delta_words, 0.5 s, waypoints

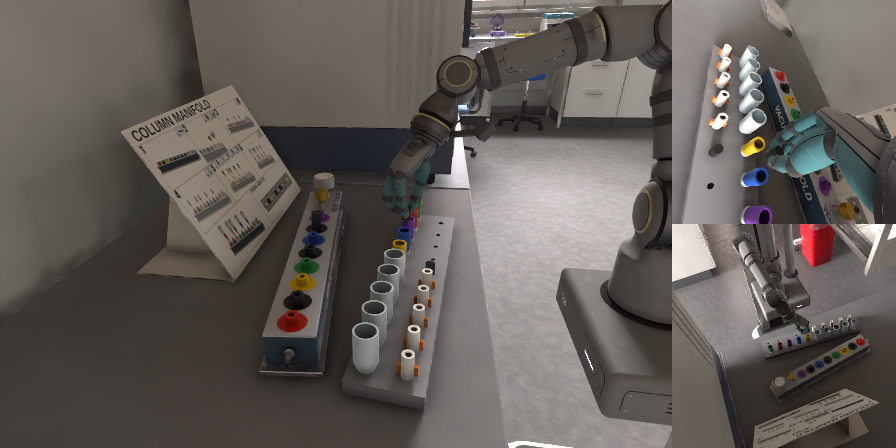R 105 307 671, 0 100 0, -85 0 -53, 8, tips 12 28 105, 21 48 106, 5 49 105. Base. Camera 431, -2 44 90, 100 4 0

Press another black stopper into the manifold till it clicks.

R left 128 near 18 ccw 7 close 8t504517494i496488495m500494497 B500500500
